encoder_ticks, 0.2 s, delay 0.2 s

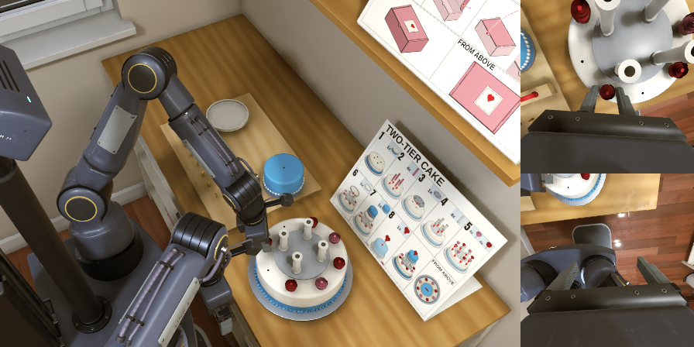R joints -38 -24 -2 123 -17 93 37, 200 -200 332, 0 0 -100, 0 -100 0, 110. L joints -21 42 16 112 -53 37 52, 413 -16 112, 21 -10 -97, -41 -91 0, 34. Torso joints 588. Base. Camera 95 -614 1238, 28 55 -78, 88 -47 -1
1616,1771,2025,3450,1855,3107,2469,110,1810,2521,2226,3320,1445,2469,2641,34,588,0,0,2048

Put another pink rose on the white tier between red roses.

1616,1771,2026,3450,1855,3107,2470,110,1831,2459,2266,3312,1509,2532,2585,34,588,0,0,2048
